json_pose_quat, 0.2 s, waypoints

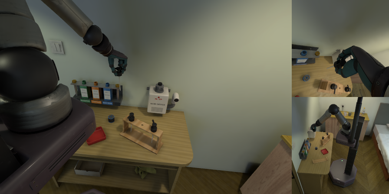R 518 42 334, 6 -11 -99, 95 -31 9, 23, tips 15 27 124, 24 64 125, 7 65 125, -10 43 56, -22 42 51. Base. Camera -127 -327 676, 79 25 -55, 35 -93 8
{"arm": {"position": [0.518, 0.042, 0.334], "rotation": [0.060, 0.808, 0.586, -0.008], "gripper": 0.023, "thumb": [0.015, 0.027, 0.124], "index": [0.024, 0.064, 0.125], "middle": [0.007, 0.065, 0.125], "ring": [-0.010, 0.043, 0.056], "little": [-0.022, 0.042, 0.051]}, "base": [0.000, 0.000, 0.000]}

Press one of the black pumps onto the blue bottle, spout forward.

{"arm": {"position": [0.539, 0.084, 0.344], "rotation": [0.060, 0.692, 0.719, 0.005], "gripper": 0.008, "thumb": [0.017, 0.054, 0.115], "index": [0.022, 0.052, 0.121], "middle": [0.006, 0.049, 0.119], "little": [-0.021, 0.042, 0.051]}}
